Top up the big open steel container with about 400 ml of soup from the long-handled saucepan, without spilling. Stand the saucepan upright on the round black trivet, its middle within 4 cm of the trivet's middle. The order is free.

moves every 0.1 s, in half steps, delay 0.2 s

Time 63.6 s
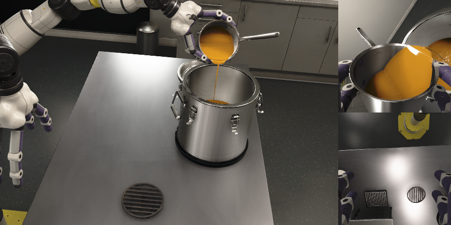C540 R398712451500600500511500599202t529383735i529616735m471616735r471384735e300661394 L561703620582557497450569449161t529592735i529405735m471406734r471592734e386687664

L498494498507500497500
L498492498507500497500
L496492497506500499500
L495492495506500499500
L497494495508500499500
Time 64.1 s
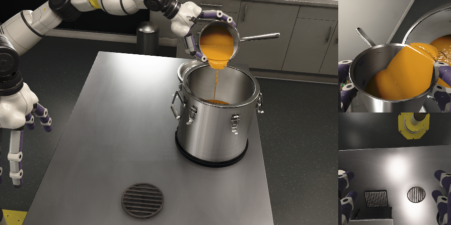C540 R398712451500600500511500599202t529383735i529616735m471616735r471384735e300661394 L561703619582557500450572452161t529592735i529406735m471406734r471592734e387688662

L497494495509500497500
L499494494509500497500
L497494493508498499500
L497494493510500500500
L497494493510500500500
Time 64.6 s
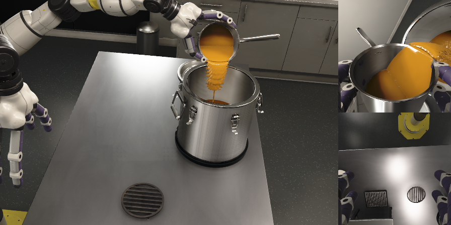C540 R398712451500600500511500599202t529383735i529616735m471616735r471384735e300661394 L561703619582557504450575457161t529592735i529406735m471406734r471592734e387687660

L497496495511500498500
L497496493511500498500
L497496491510500500500
L499494492510500500500e508508485
L499496492510498500500e508512489
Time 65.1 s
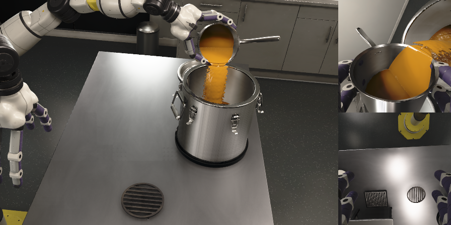C540 R398712451500600500511500599202t529383735i529616735m471616735r471384735e300661394 L561704617582556509450579465161t529592735i529406735m471406734r471592734e388687655

L499498496509498497500e505506493
L499496496507500497500
L496496497
L496496497502500498500
L498496500
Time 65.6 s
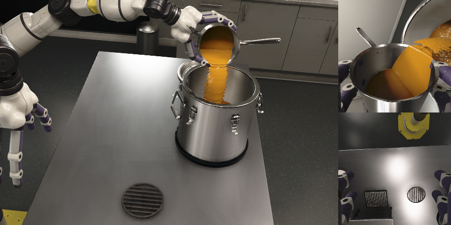C540 R398712451500600500511500599202t529383735i529616735m471616735r471384735e300661394 L561704616582556514450581470161t529592735i529406735m471406734r471592734e389689653

hold
hold
hold
L498496498504500499500
L499496496506500499500
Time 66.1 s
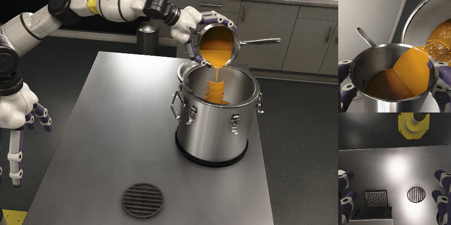C540 R398712451500600500511500599202t529383735i529616735m471616735r471384735e300661394 L561704616582555514450581470161t529592735i529405735m471406734r471592734e389689652

L497496493506500499500
L497496493506500499500
L497496495506500499500
L498496498
L499496504498500500500
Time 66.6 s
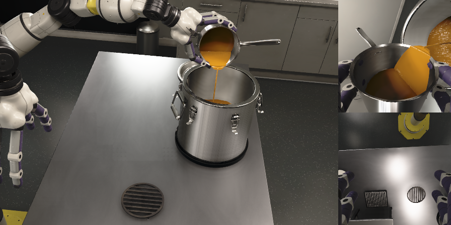C540 R398712451500600500511500599202t529383735i529616735m471616735r471384735e300661394 L561704615582555516450582474161t529592735i529405735m471406734r471592734e389689651

L499494508490500498500
L498492514482500497500
L497490518476500498500
L497490520472500499500
L497492520468502499500
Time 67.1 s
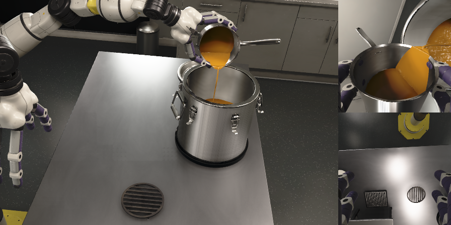C540 R398712451500600500511500599202t529383735i529616735m471616735r471384735e300661394 L561704616582556513450581469161t529592735i529405735m471406734r471592734e389689653

L499494518466502497500
L499496518468502497500
L498498514472500498500
L497498508478502498500
L497496504
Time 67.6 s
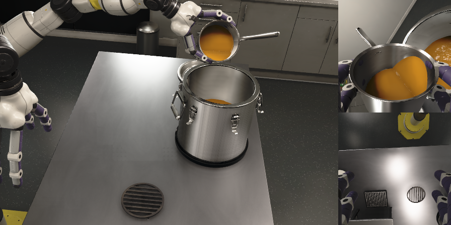C540 R398712451500600500511500599202t529383735i529616735m471616735r471384735e300661394 L561703620582557498451570448161t529592735i529405735m471406734r471592734e388691666

hold
hold
hold
L498496500
hold
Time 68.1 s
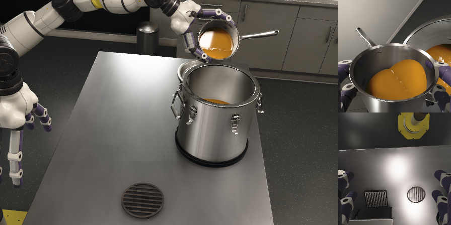C540 R398712451500600500511500599202t529383735i529616735m471616735r471384735e300661394 L561704621582556491450564442161t529592735i529405735m471406734r471592734e388692671

hold
L498494502
hold
hold
hold
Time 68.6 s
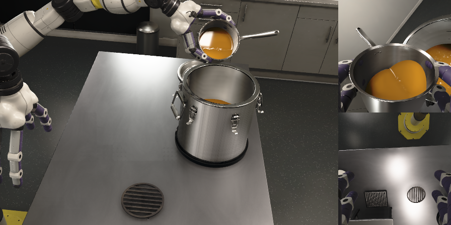C540 R398712451500600500511500599202t529383735i529616735m471616735r471384735e300661394 L561704621582556491450564442161t529592735i529405735m471406734r471592734e388692671

L498496500496498497500
L497498504488498498500
L495502505476500498500
L494506509466502499500e493516558
L491510503462502498500e489518565
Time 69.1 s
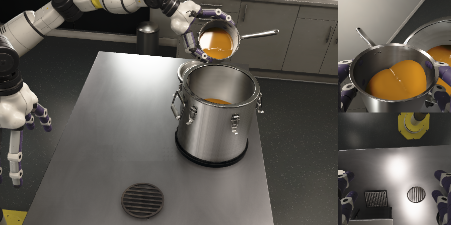C540 R398712451500600500511500599202t529383735i529616735m471616735r471384735e300661394 L561704621583556490451562439161t529592735i529405735m471406734r471592734e388692673

L484512489460502498500e484520572
L462510459462502498500e476510571
L444510434466502499500e470496560
L429506414474502498500e466482545
L424504407480502499500e471476530
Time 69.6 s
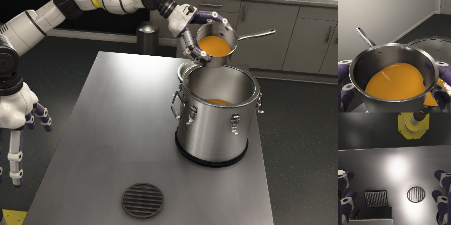C540 R398712451500600500511500599202t529383735i529616735m471616735r471384735e300661394 L558707618583549473452540422161t529592735i529405735m471406734r471592734e384696688

L424506405484502501500e473472516
L426506407486502502500e479472505
L426506405484502501500e478472500
L426504407484502501500e480472497
L426504405484504501500e483472491
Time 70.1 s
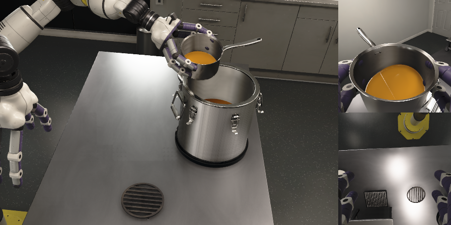C540 R398712451500600500511500599202t529383735i529616735m471616735r471384735e301661394 L538709592584541465453523415161t529592735i529405735m471406734r471592734e375688695

L427504403486504500500
L428506405488502500500
L427504403490502500500
L428502407494502501500e497478471
L424502405496502501500e496474465
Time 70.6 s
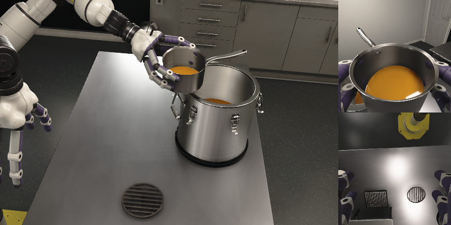C540 R398712451500600500511500599202t529383735i529616735m471616735r471384735e301661394 L521711570584536460453511412161t529592735i529405735m471406734r471592734e372682692

L424502405496502499500e498476461
L426500405496502499500e501478458
L428502407496502499500e501478454
L428500407e502480450
L426500405496502499500e503480446
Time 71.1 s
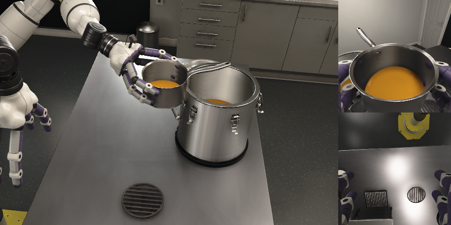C540 R398712451500600500511500599202t529383735i529616735m471616735r471384735e301661394 L502712546584534458454506412161t529592735i529405735m471406734r471592734e371676683

L427500403496500499500e502480439
L426502405496500499500e500478435
L424502405496502499500e499480433
L426506405e501482431
L433520412498502498500e505490430
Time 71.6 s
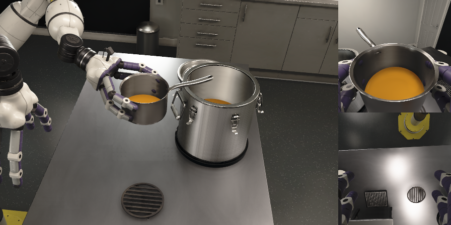C540 R398712451500600500511500599202t529383735i529616735m471616735r471384735e301661394 L483713523585532458455503411161t529592735i529405735m471406734r471592734e372671668

L453554428498502498500e518508440
L477586452e532528454
L498612475498502500500e543544471
L509620491e550552482
L513616496e549556486
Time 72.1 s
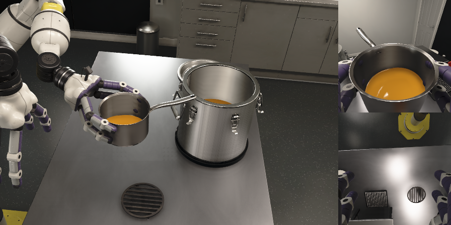C540 R398712451500600500511500599202t529383735i529616735m471616735r471384735e300661394 L468726502585531457455501411161t529592735i529405735m471406734r471592734e377673649

L511616496e547558483
L511616496e546560479
L511618494e546564477
L513614496e545566475
L515614492e543568474
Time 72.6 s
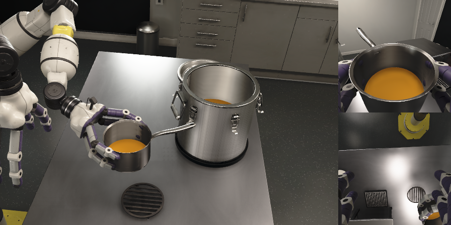C540 R398712451500600500511500599202t529383735i529616735m471616735r471384735e300661394 L471754500585531456454500411161t529592735i529405735m471406734r471592734e387685646

L526612488e542574468
L535606481e536572463
L542592480e532570465
L542572480e525558470
L533546485e516540478
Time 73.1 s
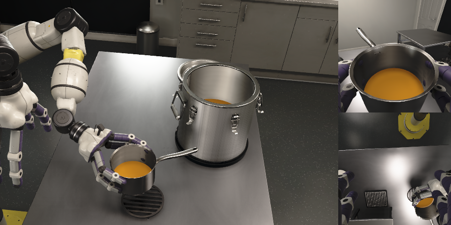C540 R398712451500600500511500599202t529383735i529616735m471616735r471384735e300661394 L477783497585531457454500411161t529592735i529405735m471406734r471592734e398704638

L522528491e508524485
L509508495
hold
hold
L498494502
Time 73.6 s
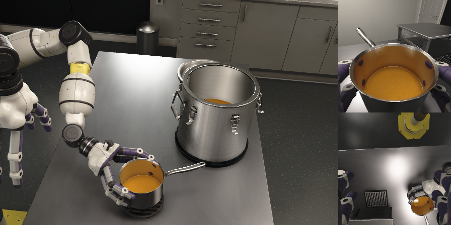C540 R398712451500600500511500599202t529383735i529616735m471616735r471384735e300661394 L485797493585531457454500411161t529592735i529405735m471406734r471592734e402714633

hold
L498504502
L500512500
L500522500
L500528500
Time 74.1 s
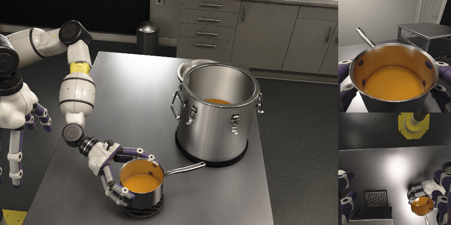C540 R398712451500600500511500599202t529383735i529616735m471616735r471384735e300661394 L485796493584531456454500411161t529592735i529405735m471406734r471592734e402714633

L498530500e506518491
L498526500
L498516500
L500514502
L500508502
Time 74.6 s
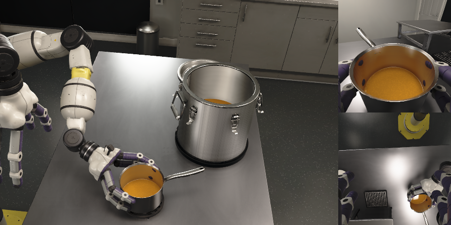C540 R398712451500600500511500599202t529383735i529616735m471616735r471384735e300661394 L485804493584531456454500411161t529592735i529405735m471406734r471592734e404719632

L500506502
hold
hold
L500504500t500487501i500519502m500520502r500480502
Lt499500500i500500501m500500501r500500501
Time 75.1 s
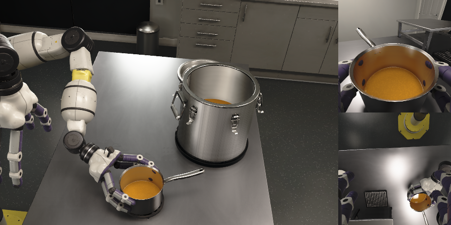C540 R398712451500600500511500599202t529383735i529616735m471616735r471384735e300661394 L485806493584531456454500411161t529592735i529405735m471406734r471592734e404721631

Lt500502500i500498500m500498500r500502500
Lt500504500i500496500m500496500r500504500
Lt500509500i500490500m500491500r500511500
Lt500525499i500481499m500478499r500520500
Lt500520500m500482500r500520500
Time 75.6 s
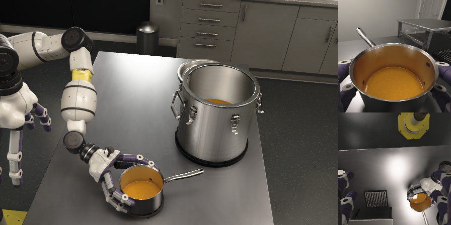C540 R398712451500600500511500599202t529383735i529616735m471616735r471384735e300661394 L485806493585531456454500411167t529594735i529402735m471403734r471595735e404721631

Lm500490500r500511500
Lt500503500
Lt501500500
Lt500499500m500501500
hold
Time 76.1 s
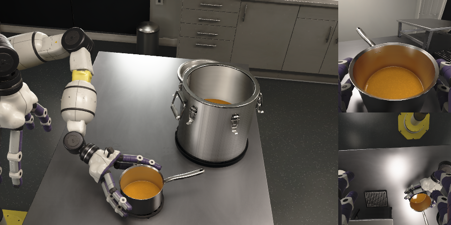C540 R398712451500600500511500599202t529383735i529616735m471616735r471384735e300661394 L485806493585531456454500411202t529618735i529383734m471382734r471617735e404721631

L496498501
L491494505500500502500
L480486511
L467478519501500504500
L449466524503500507500e483448519
